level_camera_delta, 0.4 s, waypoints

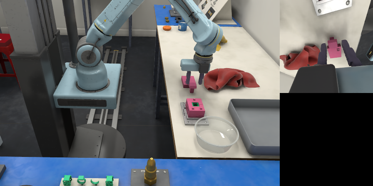R 241 514 816, 0 100 -1, -100 0 1, 37. Camera 583, 1 58 82, 100 -2 0

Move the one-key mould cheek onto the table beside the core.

R497495408500500500527
